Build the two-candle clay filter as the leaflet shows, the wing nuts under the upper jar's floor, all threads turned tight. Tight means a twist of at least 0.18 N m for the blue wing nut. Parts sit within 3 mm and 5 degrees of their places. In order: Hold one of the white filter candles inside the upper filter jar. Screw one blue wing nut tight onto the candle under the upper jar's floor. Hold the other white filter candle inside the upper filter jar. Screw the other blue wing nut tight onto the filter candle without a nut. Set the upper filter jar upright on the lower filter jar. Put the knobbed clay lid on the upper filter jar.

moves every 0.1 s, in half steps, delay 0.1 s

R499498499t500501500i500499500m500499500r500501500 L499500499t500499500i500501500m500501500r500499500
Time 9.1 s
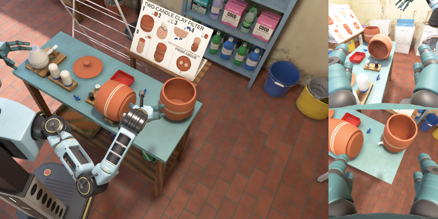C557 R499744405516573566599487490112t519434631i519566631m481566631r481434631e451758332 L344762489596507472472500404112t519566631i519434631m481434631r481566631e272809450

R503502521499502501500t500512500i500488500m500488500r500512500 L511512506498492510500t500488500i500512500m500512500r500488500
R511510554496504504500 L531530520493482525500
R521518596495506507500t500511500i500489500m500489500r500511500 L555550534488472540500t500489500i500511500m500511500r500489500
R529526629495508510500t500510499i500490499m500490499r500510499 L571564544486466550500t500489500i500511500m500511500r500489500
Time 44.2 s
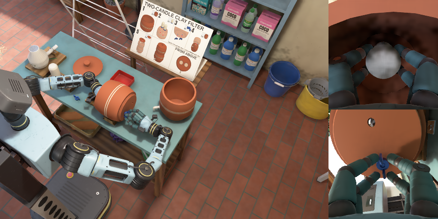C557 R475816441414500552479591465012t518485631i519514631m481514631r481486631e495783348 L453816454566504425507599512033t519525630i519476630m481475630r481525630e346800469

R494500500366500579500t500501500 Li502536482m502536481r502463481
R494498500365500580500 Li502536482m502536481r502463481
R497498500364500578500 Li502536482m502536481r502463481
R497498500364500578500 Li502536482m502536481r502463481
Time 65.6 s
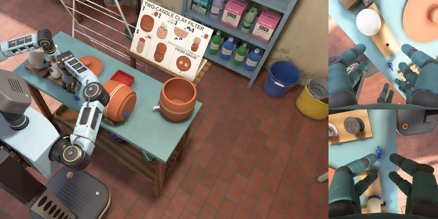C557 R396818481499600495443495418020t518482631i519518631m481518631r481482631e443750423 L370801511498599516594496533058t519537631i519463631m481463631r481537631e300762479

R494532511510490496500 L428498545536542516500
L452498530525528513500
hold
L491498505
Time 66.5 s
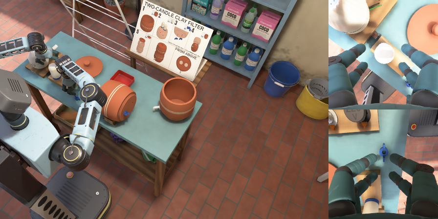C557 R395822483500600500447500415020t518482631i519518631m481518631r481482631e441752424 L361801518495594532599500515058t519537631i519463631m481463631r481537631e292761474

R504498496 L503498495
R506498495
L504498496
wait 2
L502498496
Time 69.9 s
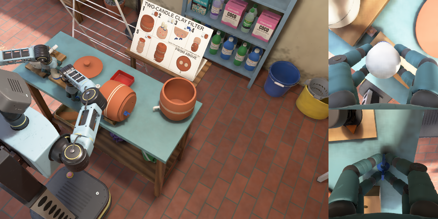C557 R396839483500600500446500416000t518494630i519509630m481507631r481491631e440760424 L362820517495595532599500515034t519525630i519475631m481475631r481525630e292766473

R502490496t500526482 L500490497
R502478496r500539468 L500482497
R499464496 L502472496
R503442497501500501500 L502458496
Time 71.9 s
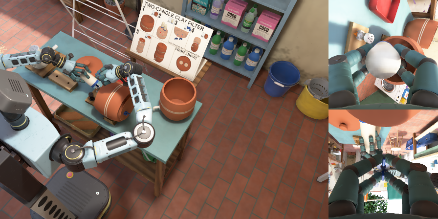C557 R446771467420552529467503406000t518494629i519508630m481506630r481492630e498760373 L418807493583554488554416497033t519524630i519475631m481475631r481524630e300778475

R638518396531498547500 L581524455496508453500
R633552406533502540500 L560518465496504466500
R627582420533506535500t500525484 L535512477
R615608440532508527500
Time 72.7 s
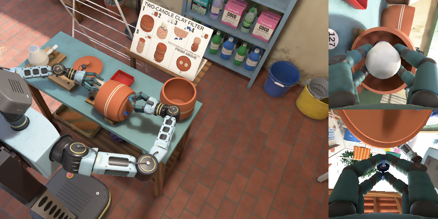C557 R484792445410509544459523412000t518494629i519508630m481506630r481492630e498776355 L432810485594530482530405498033t519524630i519475631m481475631r481524630e307789473

R544614520518512502500
R531602526517510501500
R518588532514510501500
R507568529
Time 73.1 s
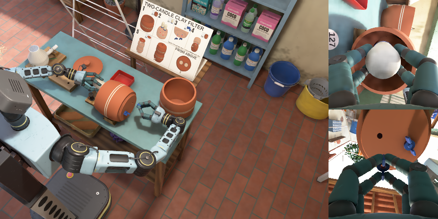C557 R492809449413502549454532417000t518494629i519508630m481506630r481492630e494784365 L432810485594530482530405498033t519524630i519475631m481475631r481524630e307789473

hold
R497522508
hold
hold
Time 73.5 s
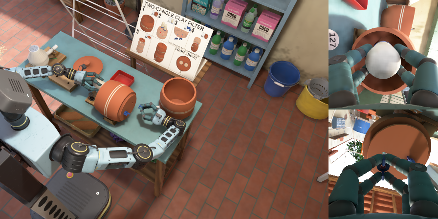C557 R493816452414500551452534419000t518494629i519508630m481506630r481492630e492787371 L432810485594530482530405498033t519524630i519475631m481475631r481524630e307789473

hold
hold
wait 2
R493498498 L497498500
hold
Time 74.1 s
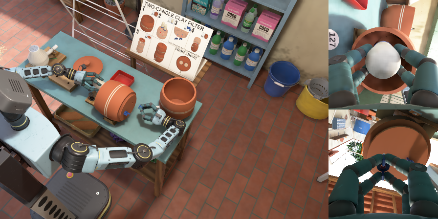C557 R492817452414500552452534419000t518494629i519508630m481506630r481492630e492787371 L432810485594530482530405498033t519524630i519475631m481475631r481524630e307789473

hold
Rt500524484r500539466
Lt499481494i501533485m501532486r501469486
hold
hold
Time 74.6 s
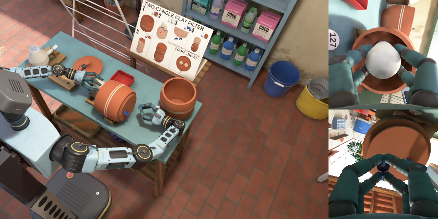C557 R492817452414500552452534419000t518494629i519508630m481506630r481492630e492787370 L432810485594530482530405498033t519524630i519475631m481475631r481525630e307789473

L513500488500504500500
L533506476499506501500
R494498500 L562516461493508493500
R491498502 L581524449488506484500
R486498505 L584524452486504475500
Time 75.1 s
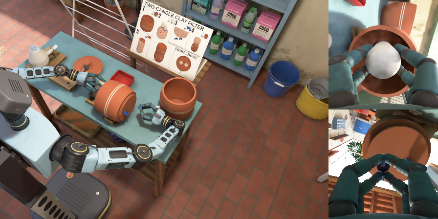C557 R492816452414500552452534419000t518494629i519508630m481506630r481492630e492787370 L438812482593528478529404499033t519524630i519475631m481475631r481525630e314794473

R481496506503500500500 L573520462483502472500
R478496506 L557516474485500474500
R478496509 L546512480487498477500
R480498507 L538508482490498482500
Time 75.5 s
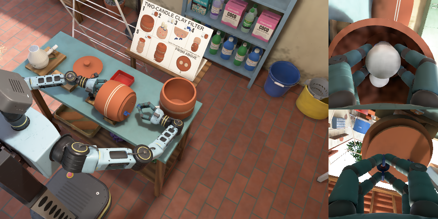C557 R489816454414500552452534420000t518494629i519508630m481506630r481492630e492788369 L450815476596513475515401507033t519524630i519475631m481475631r481525630e324805466

R481498506 L532504482494498487500
R486498505 L523502487496500493500
R489498502 L516500488
hold
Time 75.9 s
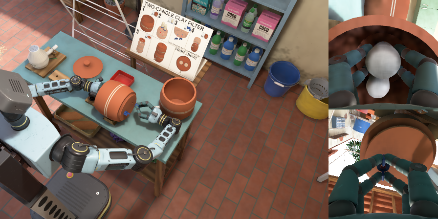C557 R487816455414500552452535420000t518494629i519508630m481506630r481492630e492788368 L455816473597505475508401511033t519524630i519475631m481475631r481525630e329809463

hold
hold
hold
R494498500 L500498497
R494498500499500499500 L503498497
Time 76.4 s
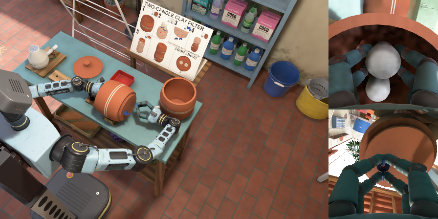C557 R486816455414500552452535420000t518494629i519508630m481506630r481492630e492788368 L456816473597505474508401511033t519524630i519475631m481475631r481525630e330809463

R494498500 L506498495
L509498492
L512498489
L516498488
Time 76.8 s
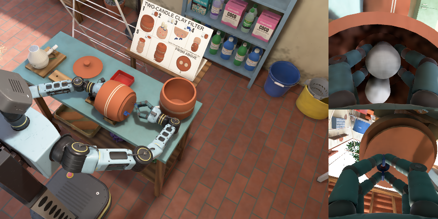C557 R486816455414500552452534419000t518494629i519508630m481506630r481492630e492788368 L458816472597505474508401511033t519524630i519475631m481475631r481525630e331809463

R494498500 L518498487
R493498501 L518498487
R491498502 L516496488
R490498504 L515496490
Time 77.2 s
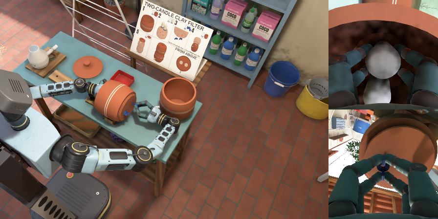C557 R486816455414500552452534419000t518494629i519508630m481506630r481492630e492788368 L461816470597505474508401511033t519524630i519475631m481475631r481525630e334809463

R489498502
R489498502496500504500t500524485i500461467
R491498502472500517500
R493498501443500532500 Li501533485m501532485r501469486
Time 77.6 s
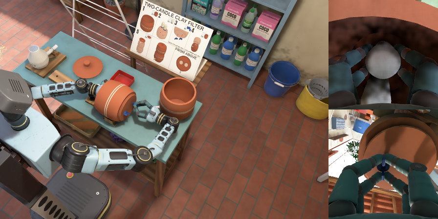C557 R485816456414500552451530418000t518494629i519508630m481506630r481492630e492788368 L462816469597505474508401511033t519524630i519475631m481475631r481525630e335809463

R494498500415500549500
R494498500397500559500
R494496500387500566500e507482507
R496496501383500567500
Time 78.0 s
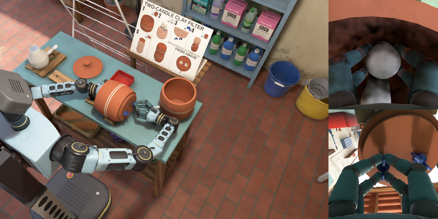C557 R484816456414500551451473417000t518494629i519508630m481506630r481492630e493786368 L462816469597505474508401511033t519524630i519475631m481475631r481525630e335809463

R496496501378500568500
R496498501378500568500
R496498501384500565500
R496498498397500559500
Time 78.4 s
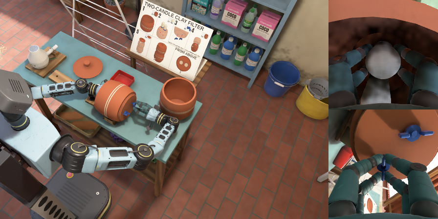C557 R484816456414500551473415455000t518494630i519508630m481506630r481492630e494784369 L462816469597505475508401511033t519524630i519475631m481475631r481524630e335809463

R500498497427500541500
R503496495457500524500
hold
hold
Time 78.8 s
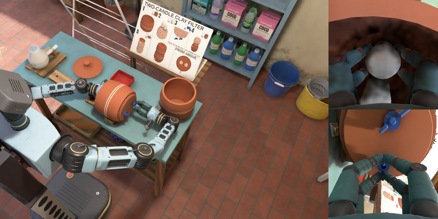C557 R485816456414500551491402485000t518494630i519508630m481506630r481492630e494783369 L462816469597505475508401511033t519524630i519475631m481475631r481524630e335809463

R502498496 L497498497
hold
hold
R500498497460500522500t500513494i500477487m500476486r500523487
R500500497422500545500t500499500i500500501m500499500r500499500
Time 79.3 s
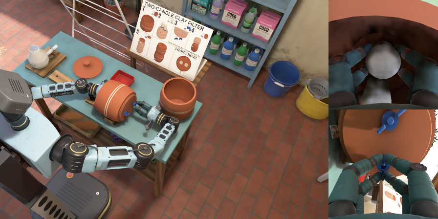C557 R485816456414500551494401489000t518494630i519508630m481506630r481492630e494783369 L462816469597505475508401511033t519524630i519475631m481475631r481525630e335809463

R500498497390500563500t500498500i500502500m500502500r500498500 Li501533484m501532485r501469486
R500498497377500572500t500497500i500504500m500504500r500497500 Li501533484m501532485r501469486
R499498499371500575500e503482516 Lt499481494i501533485m501532485r501469486
R499496499369500576500t500499499i500502499m500501499 Li501533485m501533485r501468486
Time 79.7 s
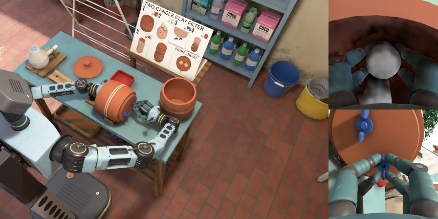C557 R485816456414500551529418549006t518489631i519511630m481511631r481489630e495781370 L462816469597505475508401511033t519524630i519475631m481475631r481525630e335809463

R496496498369500576500i500499500 Li501533485m501533485r501468486
R500498497375500571500t500501499i500499500 Li501533485m501533485r501468486
R513498488408500553500m500498499 Li501533485m501533485r501468486
R528498480453500526500t500502499 Li501533485m501533485r501468486
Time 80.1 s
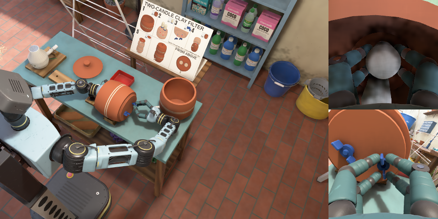C557 R486816455414500551550480584007t518488630i519511630m481512631r481488630e495778371 L462816469597505475508401511033t519524630i519475631m481475631r481525630e335809463

R527498482519500488500 Li501533485m501532485r501468486
R516498488575500458500t500502499m500497499 Li501533485m501532485r501468486
R503498495611500436500t500499501i500501500m500502500 Li501533485m501532485r501468486
R497498497628500427500t500497501i500502500r500499500 Li501533485m501533485r501468486
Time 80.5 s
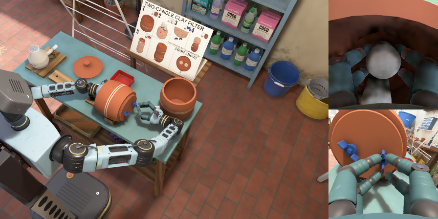C557 R489816453414500551545454576005t518490629i519511630m481510630r481488630e495780371 L462816469597505474508401511033t519524630i519475631m481475631r481525630e335809463

R497500497634500421500t500497502i500502501m500504501r500498501 Li501533485m501533485r501468486
R497498497636500422500i500502501 Li501533485m501533485r501468486
R499500499636500422500 Li501533485m501533485r501468486
R497498500636500422500t500499500r500499500e496510504 Li501533485m501533485r501468486
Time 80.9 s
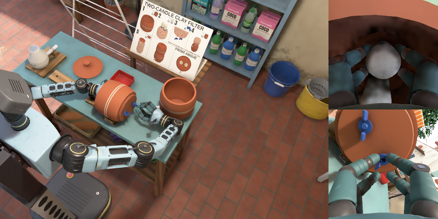C557 R489816453414500551512403521010t518487631i519513631m481513631r481487631e494782370 L462816469597505474508401511033t519524630i519475631m481475631r481525630e335809463

R497498500636500419500 Li501533485m501532485r501468486
R497498500636500419500 Li501533485m501532485r501468486
R497498500636500419500 Li501533485m501533485r501468486
R497498500636500422500 Li501533485m501533485r501468486
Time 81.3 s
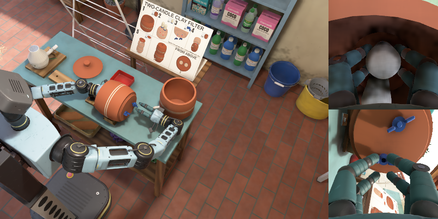C557 R490816453414500551470419450011t518486631i519513631m481514631r481486631e494784370 L462816469597505474508401511033t519524630i519475631m481475631r481525630e335809463

R497498500636500422500 Li501533485m501533485r501468486
R496498498636500422500 Li501533485m501533485r501468486
R496498498635500420500 Li501533485m501533485r501468486
R494498500631500424500 Li501533485m501533485r501468486
